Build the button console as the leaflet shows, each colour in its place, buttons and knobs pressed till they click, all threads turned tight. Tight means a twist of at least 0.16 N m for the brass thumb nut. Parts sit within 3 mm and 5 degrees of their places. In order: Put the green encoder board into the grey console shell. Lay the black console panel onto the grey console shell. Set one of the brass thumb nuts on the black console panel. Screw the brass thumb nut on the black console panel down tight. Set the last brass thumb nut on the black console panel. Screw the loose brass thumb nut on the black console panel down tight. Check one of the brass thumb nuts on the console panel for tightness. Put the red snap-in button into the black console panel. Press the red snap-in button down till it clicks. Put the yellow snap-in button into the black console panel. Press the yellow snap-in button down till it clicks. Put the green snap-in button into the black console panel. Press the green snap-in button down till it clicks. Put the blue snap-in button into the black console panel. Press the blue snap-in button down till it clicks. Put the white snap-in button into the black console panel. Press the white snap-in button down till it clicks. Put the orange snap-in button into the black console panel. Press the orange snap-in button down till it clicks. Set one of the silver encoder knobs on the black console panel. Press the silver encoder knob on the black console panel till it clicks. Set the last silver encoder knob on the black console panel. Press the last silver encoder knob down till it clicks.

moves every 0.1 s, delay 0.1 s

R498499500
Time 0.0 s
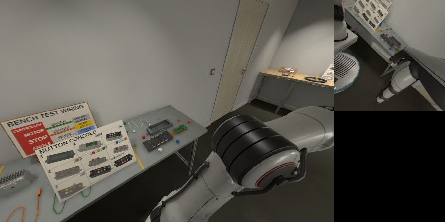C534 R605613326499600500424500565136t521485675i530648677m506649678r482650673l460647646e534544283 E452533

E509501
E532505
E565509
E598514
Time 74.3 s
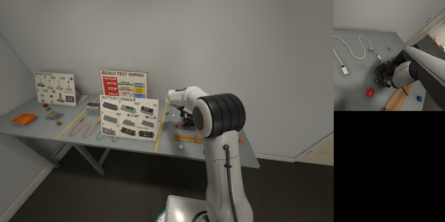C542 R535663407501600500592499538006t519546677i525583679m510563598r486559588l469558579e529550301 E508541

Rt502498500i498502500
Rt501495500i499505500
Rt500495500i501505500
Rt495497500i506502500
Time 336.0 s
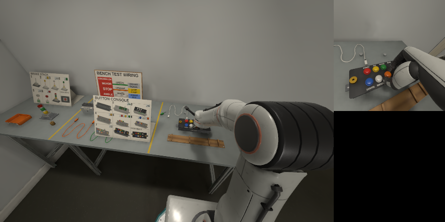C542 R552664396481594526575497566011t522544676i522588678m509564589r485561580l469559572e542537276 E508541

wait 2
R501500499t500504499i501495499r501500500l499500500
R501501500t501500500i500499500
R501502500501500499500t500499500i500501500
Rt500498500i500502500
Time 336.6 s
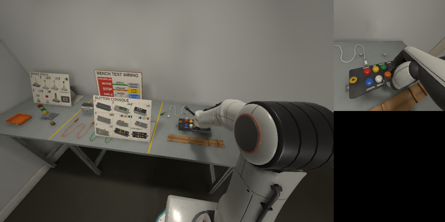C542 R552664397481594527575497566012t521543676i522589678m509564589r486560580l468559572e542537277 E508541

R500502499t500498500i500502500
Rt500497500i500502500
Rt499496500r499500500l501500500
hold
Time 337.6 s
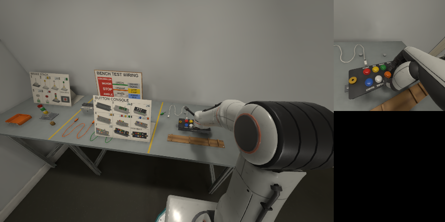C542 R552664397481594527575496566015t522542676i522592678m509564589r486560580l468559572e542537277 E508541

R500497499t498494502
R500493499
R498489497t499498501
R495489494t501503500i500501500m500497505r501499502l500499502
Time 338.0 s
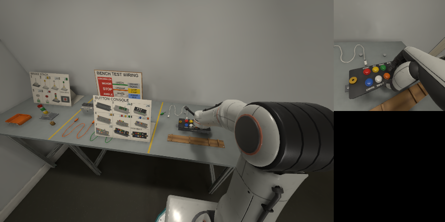C542 R552663396481594527575496566022t520535677i522592678m509564589r486560580l468559572e542537275 E508541

R491493490t501504499m500497507r501497509l501497508
R487498487m499499511r500499507l501498505
R489501489r499499504l502498508
R495501495m500499505r499500503l501499506
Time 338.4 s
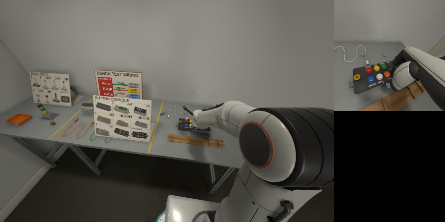C542 R548660392482594528575495566017t521539677i522594678m509561597r486558587l469557578e541535270 E508541

R500501498m500500503
Ri499500500m500500503r500500503
Rm500501503r500500503
R501503499m500501503r500500503
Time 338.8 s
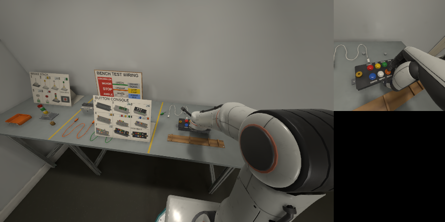C542 R547660391482594527575495566017t521539677i522594678m509561603r486558590l469555584e540535270 E508541

R500510499
R500515499r500499502
R500518498
R499519497
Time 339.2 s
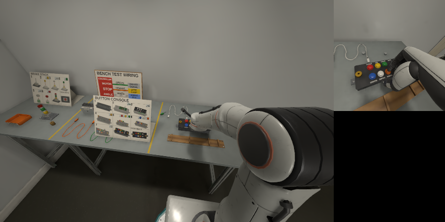C542 R547662392482594529575494566017t521539677i522592678m509562605r486558593l469556584e540536272 E508541

R498519497i499503501
R498519497i499504501
Ri498505502
hold
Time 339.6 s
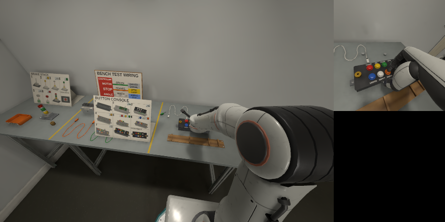C542 R547663393484594531575492565016t521539677i522591677m509562605r486557594l469556584e540536273 E508541

R498511497t501497500i498510502
R498499498i498512502
R499489504498498503500t500497500i497511501
R500481515503494502500i498508501
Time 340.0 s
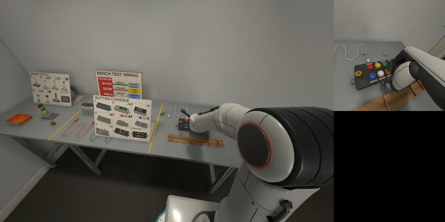C542 R547662391483594529575493566021t522537677i522596678m509562606r486557594l469556584e540535271 E508541

R499482526506490502500i500498500
R498490536506487502500i501495499
R498497543504486502500
R497500545501485502500
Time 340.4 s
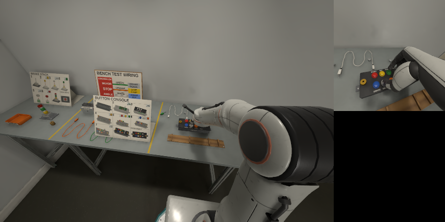C542 R546656403476592532566491575024t521536677i521600679m509562605r486557594l469556584e542536274 E508541

R497501541500486501500
R498500533501488500500i500499500
R497498530502490501500
R497499530502490501500
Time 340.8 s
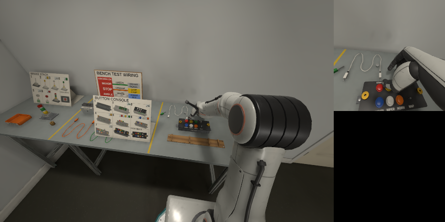C542 R544659419469592525548492587023t521536677i521598678m509562605r486557594l469556584e545542289 E508541

R497503535501488500500
R496507541500486499500
R496512539499487498500
R496514533498489498500
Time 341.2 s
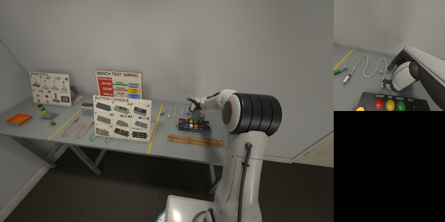C542 R542662434465592519531493595023t521535677i521598678m509562605r486557594l469556584e548550303 E508541

R498514521498493498500
R499513512499496499500
R499506505
hold
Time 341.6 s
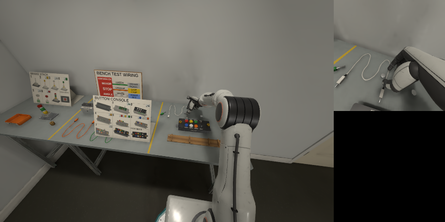C542 R541669443465593510518497598023t521536677i521598678m509562605r486557594l469556584e550560314 E508541

hold
hold
hold
hold
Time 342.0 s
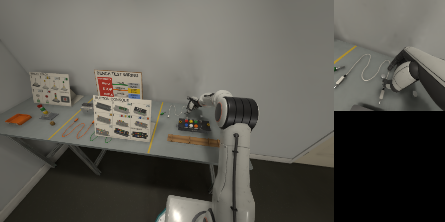C542 R541669444465593511518496598023t521536677i521598678m509562605r486557594l469556584e550561314 E508541

hold
R499498499
hold
R500499499
hold
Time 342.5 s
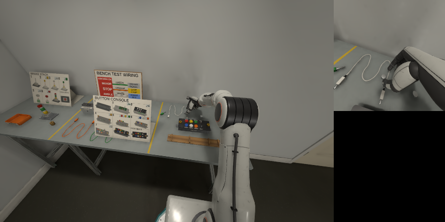C542 R540669444465593511519496598023t521536677i521598678m509562605r486557594l469556584e550561314 E508541

hold
R498504499
R495511500500500499500
R493516501
R494514501
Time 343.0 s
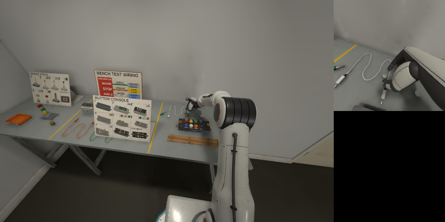C542 R539673444466593510518496598023t521536677i521598678m509562605r486557594l469556584e549562315 E508541

R497508500
R499504499
hold
hold
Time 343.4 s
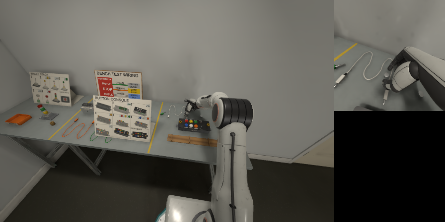C542 R538675445466593510518496598023t521536676i521598678m509562605r486557594l469556584e549563317 E508541

R499501499t500503500i500497500
R499499499500501500500t500504500i500495500
Rt500504500
R500498500t500504500i500495500
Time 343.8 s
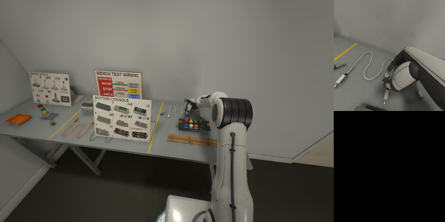C542 R537675444466594510519497598019t522538676i522595678m509562605r486557594l469556584e549563316 E508541

Rt500504500i500495500
Rt500504500i500495500
Rt499504500i500495500
Rt499504500i500495500
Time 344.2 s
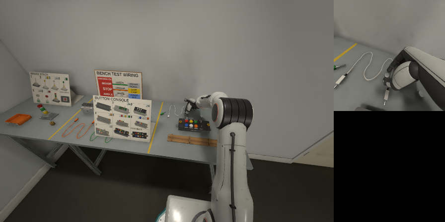C542 R537675444466593510519496598011t522543676i522589678m509562605r486557594l469556584e549563316 E508541

Rt500504500i501495500
Rt500504500i500495500
Rt500501499i500498499
Rt501505499i501494498m500500498r500501498l501500499
